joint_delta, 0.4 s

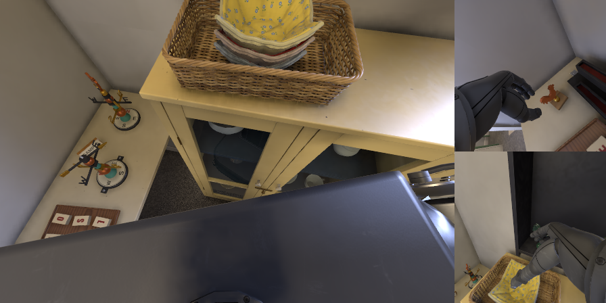R joints 12 131 39 106 -52 59 -108, 394 -188 815, 31 59 -74, 94 -30 16, 81, tips 13 -10 103, 18 89 104, 3 90 105, -11 90 102, -24 88 86. L joints 21 111 -105 90 93 -40 142, -29 672 193, 0 -5 -100, 93 -36 2, 28, tips 13 -19 104, 17 -59 105, 3 -60 105, -11 -60 102, -23 -62 92. Torso joints 863. Base. Camera 110 -10 750, 41 -8 -91, -19 -98 0

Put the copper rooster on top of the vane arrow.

R500500500500499500500500 L507362367331660585493499t500500500i500500500m500500500r500501500l500501500 B500500500
